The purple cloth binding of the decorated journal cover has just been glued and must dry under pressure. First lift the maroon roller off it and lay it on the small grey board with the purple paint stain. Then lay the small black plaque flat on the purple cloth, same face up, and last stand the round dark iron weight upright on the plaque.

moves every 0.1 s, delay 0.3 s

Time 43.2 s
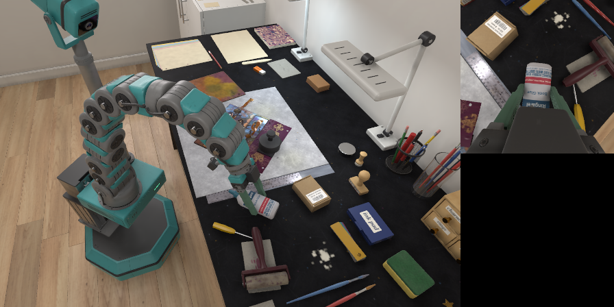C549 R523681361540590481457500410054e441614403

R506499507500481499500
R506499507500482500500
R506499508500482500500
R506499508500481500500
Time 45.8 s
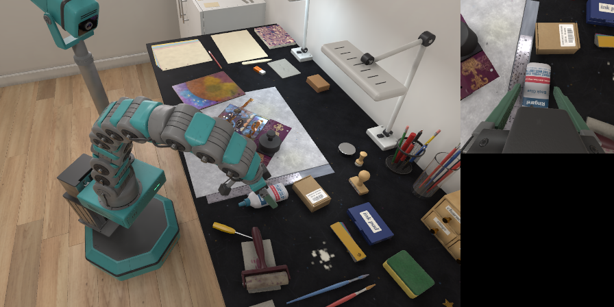C549 R530682371541590515535500406070e446620384

R472494479500516501500
R472498477500517501500
R474503478500517501500
R473503478500518501500
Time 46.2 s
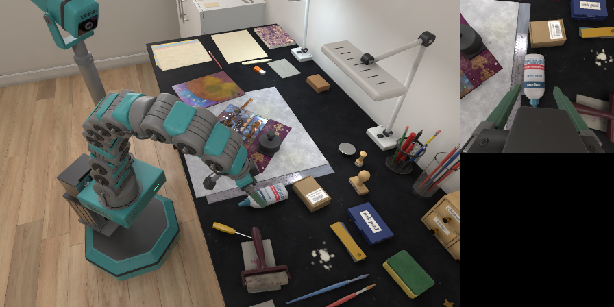C549 R521674365542590510523500403070e438615384

R473502478500518501500
R473502478500517502500
R475503480500516502500
R478503483500514501500
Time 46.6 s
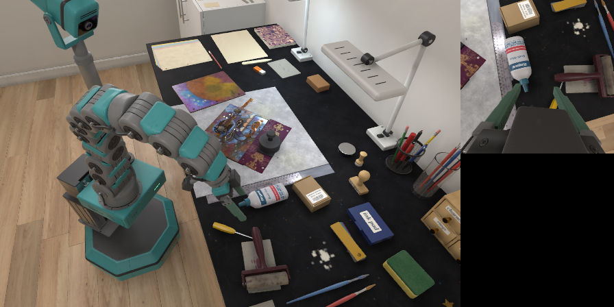C549 R509675355543590499496500400070e427612386

R483501487500511501500
R489499491500507501500
R494499496500504500500
R497499498
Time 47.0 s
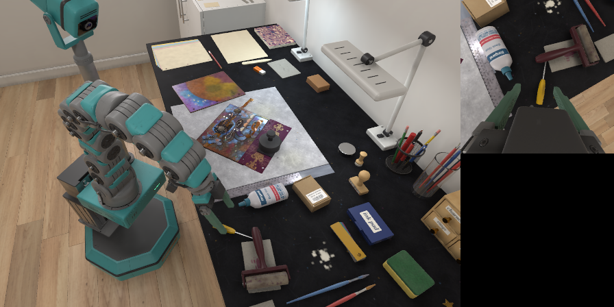C549 R499677347540591489473500404070e421611388

hold
hold
hold
hold
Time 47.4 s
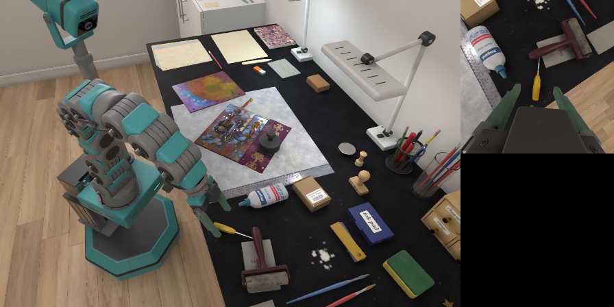C549 R497677345539591487468500405070e420610388

hold
R499499501
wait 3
R502505500500500500493
R504511499500501500500
R504515499
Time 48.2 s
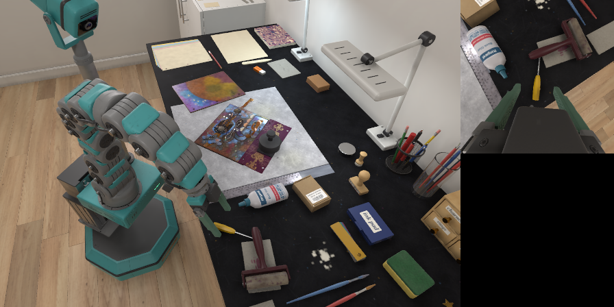C549 R497677345539591487468500405070e420610388

R503517499500501500500
R502515500500501500493
R500509500
R499503500500500500493
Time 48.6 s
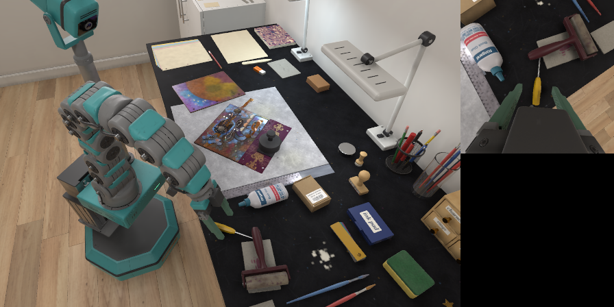C549 R499682345539591487467500405063e422611388

hold
R499499500500500500493
hold
R499499500500500499493
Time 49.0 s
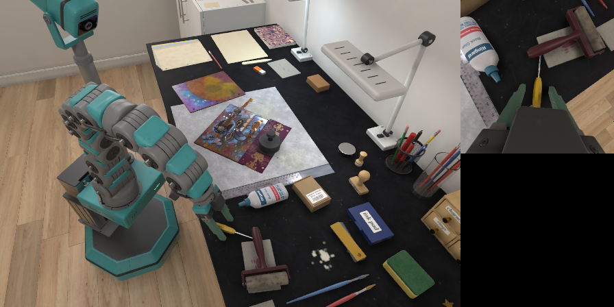C549 R500686344538591487467500406049e423613387

hold
R499499500500500500493
hold
R499499500500500500493
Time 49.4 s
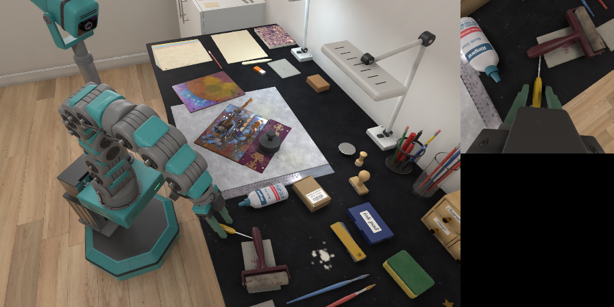C549 R500686344539591487467500406035e422613387

hold
R499499500500500500493
hold
R499499500500500500493
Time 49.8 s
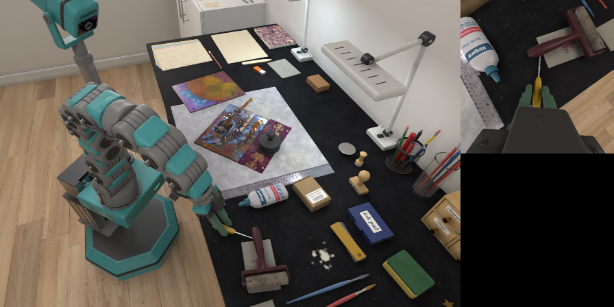C549 R500686344539591487467500406021e423613387

hold
hold
R496499501
R492498503
R488497504
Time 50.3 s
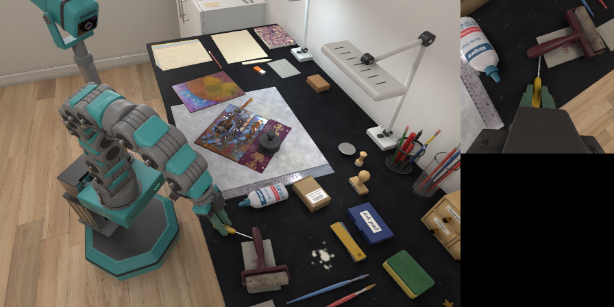C549 R500686344538591487467500406017e423613387

R486495505
R491487504500497500500
R498480501500493500500
R505485499500489500500
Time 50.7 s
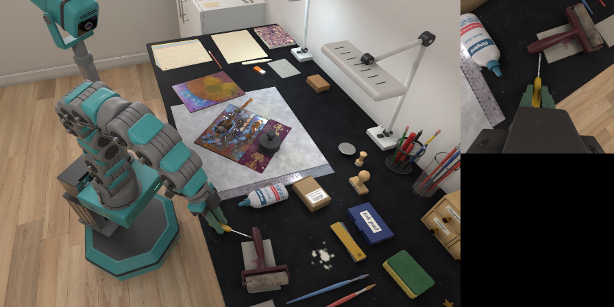C549 R496685346539591486467500406017e419612389

R509494498500485500500
R509501498500483500500
R510500498500483500500
R509498499500484500500
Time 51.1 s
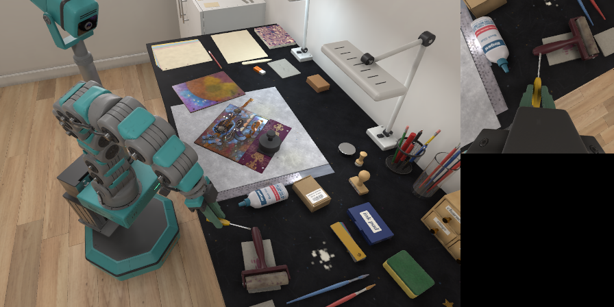C549 R496679346540591492479500402017e417611387

R508499499500484499500
R509499498500484499500
R508502499500485500500
R505509500499489500500
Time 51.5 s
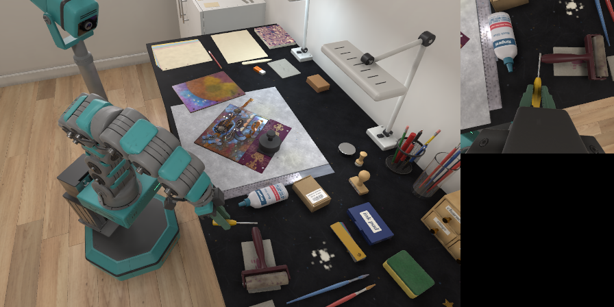C549 R501679346540591502505500400017e421614378

R502515500500494500500
R500514500500498500500
R500509499
R499503500
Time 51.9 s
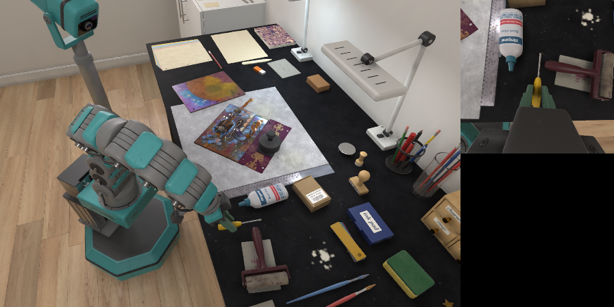C549 R504682345539591510525500403017e426617372

R499501501
hold
hold
R499500500500500500540
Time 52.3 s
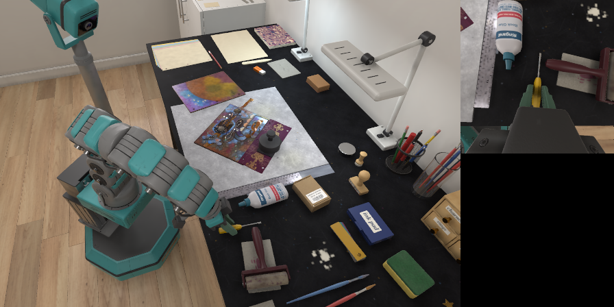C549 R504686345539591510525500403017e426619371

R499500500500500500540
R499500500500500500540
R499499500500500500540
R497495500500500500540
R495489500500500499540
R491480499500500499540
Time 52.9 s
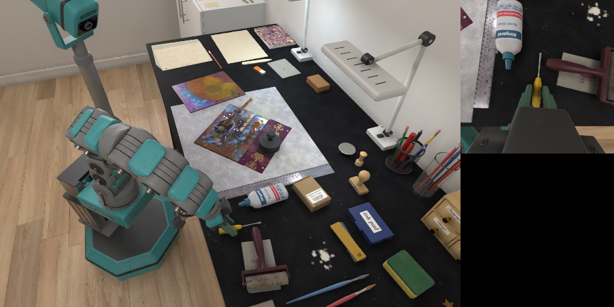C549 R504686345539591510525500403025e426619371

R486471500500500500532
R480465505
R476464511
R477467514
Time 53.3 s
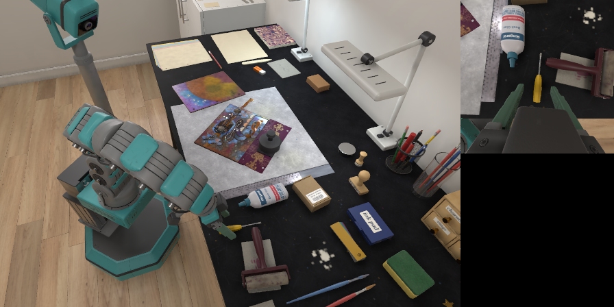C549 R501680345540591510525500403061e424617372

R479473515
R485481511
R491488507
R496494503
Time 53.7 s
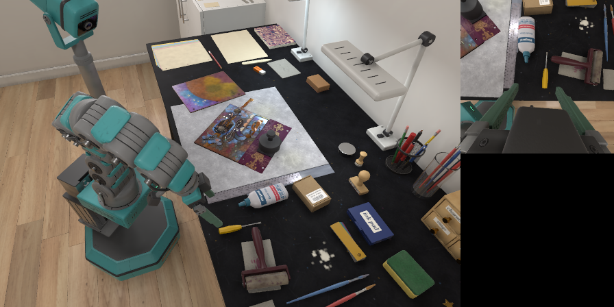C549 R491665349540591510525499403080e416611377

R498498501
hold
hold
hold
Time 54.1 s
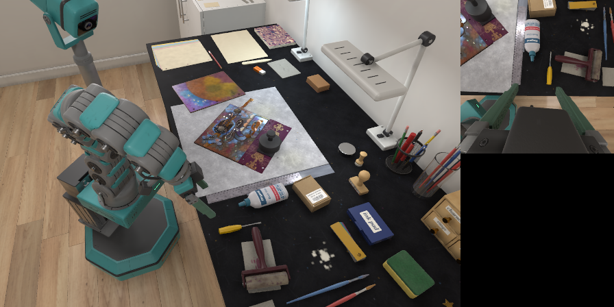C549 R488661352539591510525500403080e412609380

hold
hold
hold
hold
